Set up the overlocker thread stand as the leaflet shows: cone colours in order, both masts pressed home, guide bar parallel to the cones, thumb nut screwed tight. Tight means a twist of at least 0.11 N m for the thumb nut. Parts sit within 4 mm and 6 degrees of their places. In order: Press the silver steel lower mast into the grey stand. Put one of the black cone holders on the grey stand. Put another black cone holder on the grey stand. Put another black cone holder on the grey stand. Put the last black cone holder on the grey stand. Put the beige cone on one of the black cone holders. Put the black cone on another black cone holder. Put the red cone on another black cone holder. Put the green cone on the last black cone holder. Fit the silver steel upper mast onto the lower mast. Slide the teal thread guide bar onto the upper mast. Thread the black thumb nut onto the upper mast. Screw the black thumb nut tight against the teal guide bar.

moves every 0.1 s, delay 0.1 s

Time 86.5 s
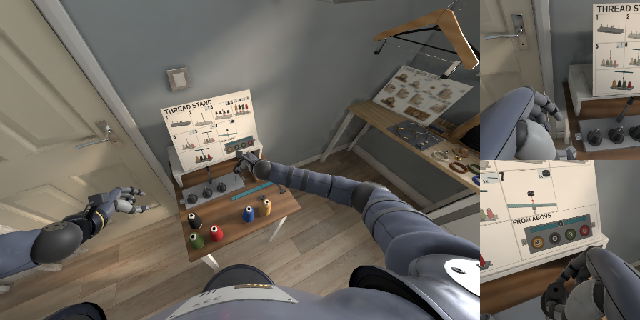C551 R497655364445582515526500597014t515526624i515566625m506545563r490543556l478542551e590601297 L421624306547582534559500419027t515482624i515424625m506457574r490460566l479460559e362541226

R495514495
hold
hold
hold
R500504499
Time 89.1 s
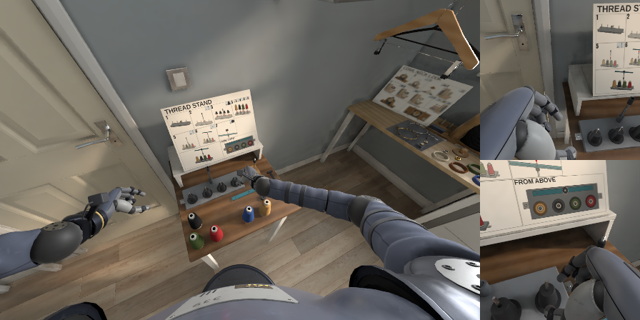C551 R501669356445582514522498598028t515517624i515576626m506544566r490542558l478541553e589609290 L421624306547582534559499419027t515482624i515424625m506457574r490460566l479460559e363541226

R536479466499495498500i500509500m500500506r500499504l500500503e545479483
R536481466499495499500m500501504r500500504l500500503e543477480
R537482466499496499500r500500502l500500502e541474478
R537481466499496499500r500500502
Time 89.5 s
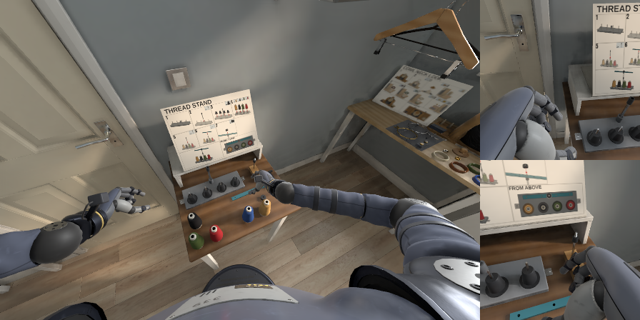C551 R516660342446584509515499599046t515505624i515589626m506543573r490541563l478540557e608600283 L420624306547582534559500419027t515482624i515424625m506457574r490460566l479460559e362541226

R537482466499495498500m500500501r500500502
R536489467499495498500l501500501
R533498470499495498500r500499501
R521509481499496499500
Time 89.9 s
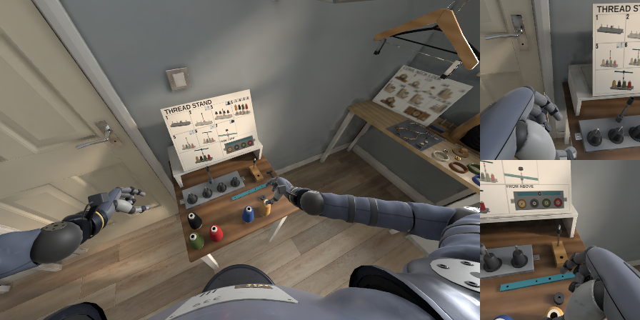C551 R531654327448585505509499600046t515505624i515589626m506544574r490541565l479540559e623587273 L420624306547582534559500419027t515482624i515424625m506457574r490460566l479460559e362541226

R508517492l500499501
R502514499
hold
R500500500
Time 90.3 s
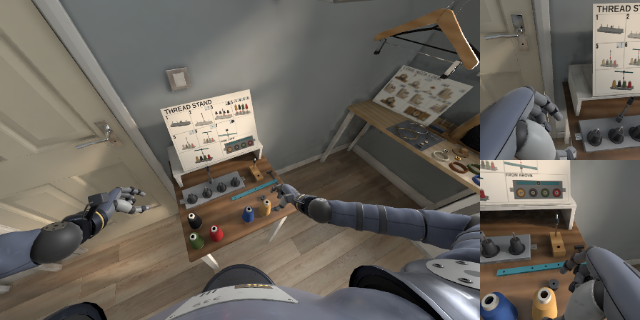C551 R536659324449586503507500600046t515505624i515589626m506544574r490540566l479539560e626585268 L421624306547582534559500419027t515482624i515424625m506457574r490460566l479460559e362541226

hold
R499501500t500505500i500498499
R494506501i500497499
R488513501t500505500i500496500
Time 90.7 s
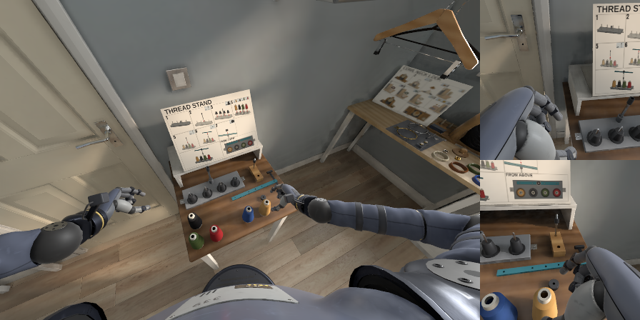C551 R535659324449586503507500600044t515507624i515588625m506544574r490540566l479539560e626586268 L420624306547582534559500419027t515482624i515424625m506457574r490460566l479460559e362541226

R488518500t500505500i500494500e490515506
R491520500501500500500i500494500
R496519500t500504500i500495500
R499517499t500503500i500495500
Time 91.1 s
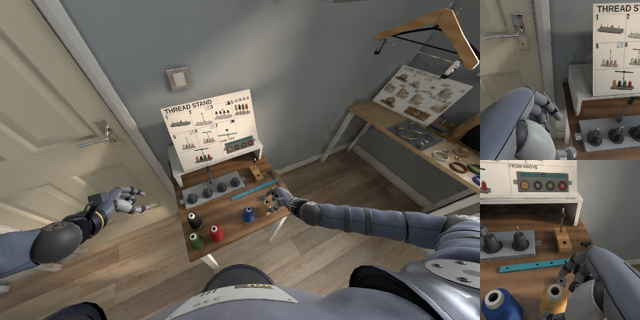C551 R531667324449586504506499600035t515513624i515581625m506544574r490540566l479539560e622591270 L421624306547582534559500419027t515482624i515424625m506457574r490460566l479460559e362541226

R500510500t500503500i500495500
Rt500503500i500495500
Rt500504500i500495500
Rt500504500i500495500
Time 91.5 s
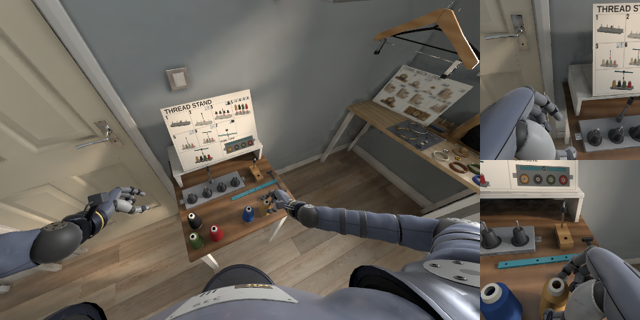C551 R531670324448586504507499600028t515516624i515575625m506544574r490540566l479539560e621594269 L420624306547582534559500419027t515482624i515424625m506457574r490460566l479460559e362541226

Rt500504500i500496500
Rt500504500i500496500
Rt500502500i500497500
Rt501508499i501491499m500500498r500501498l500501498
Rt501515497i502485496m500500497r500500497l501500497
Rt501517497i502484496m500500497r500500497l501500497
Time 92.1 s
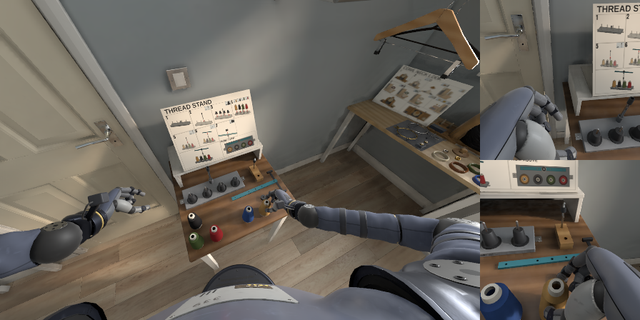C551 R531670324449586504507499600024t515519624i515572626m506544574r490540565l479539559e621594269 L420624306547582534559500419027t515482624i515424625m506457574r490460566l479460559e362541226

Rt501519496i502482495m500500497r500500497l501501497
Ri502483496m500500497r500500497l501500497
R500497500m500500497r500500497l500500498
R500485500500499500500t502518496m500500497r500500497l500500498
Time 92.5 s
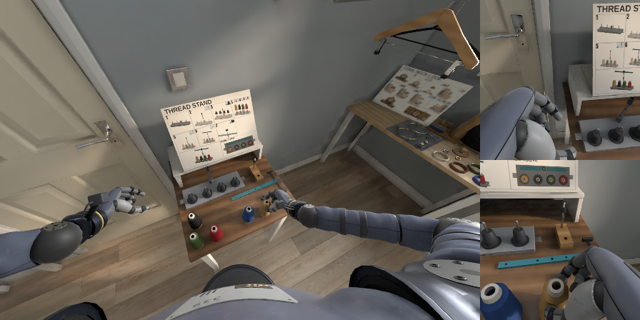C551 R531670324449586504507499600022t515520624i515570625m507544570r490540561l479540555e621594269 L421624306547582534559500419027t515482624i515424625m506457574r490460566l479460559e362541226

R500471500500497501500
R501456500500495500500m500500497r500501497l500501498
R499447501500494500500e514466507
R494444502500493500500m500500497l500501498e510467510
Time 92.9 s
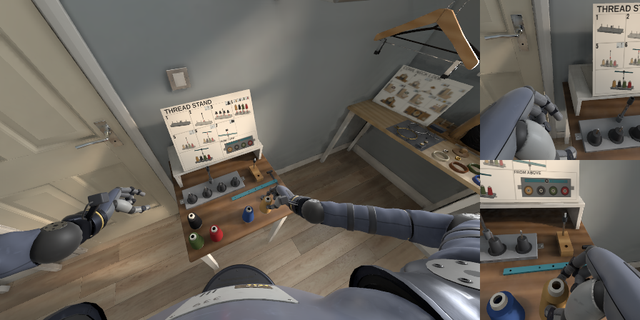C551 R531659324448586502503499600022t515521624i515571625m507544567r491540558l479540553e624588270 L420624306547582534559500419027t515482624i515424625m506457574r490460566l479460559e362541226

R486447503500492500500m500501498r499501499e505475512
R471459505499491500500e493491522
R456473508499491500500e480507533
R447489509500492501500m500501499r500502499l500501500e468518539
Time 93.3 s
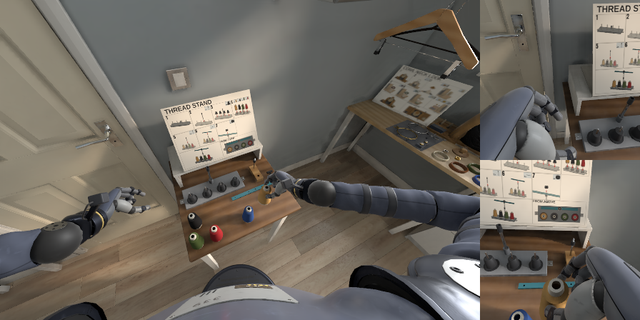C551 R524638325449586496492499600022t515521624i515571625m507544564r490541557l478541551e626578276 L420624306547582534559500419027t515482624i515424625m506457574r490460566l479460559e362541226

R444500510500493500500e461522539
R443505509500493500500e456522537
R443505509501493500500e454520533
R444505509500493500500e453516530
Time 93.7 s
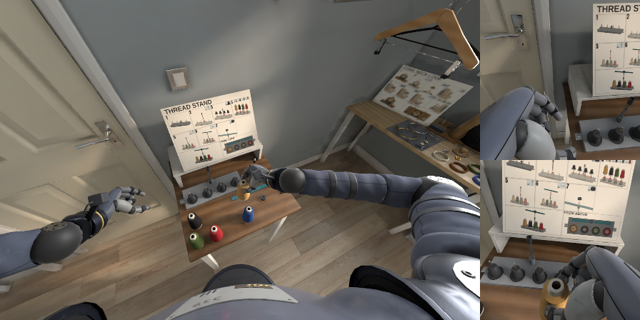C551 R501636329449586490480500598023t515521624i515571625m507545563r490543556l478542551e610586292 L421624306547582534559500419027t515482624i515424625m506457574r490460566l479460559e362541226

R445505509500494500500e452512527
R445505509500494501500e451509524
R444505509501494501500e449507521
R444505509501494500500e448504518
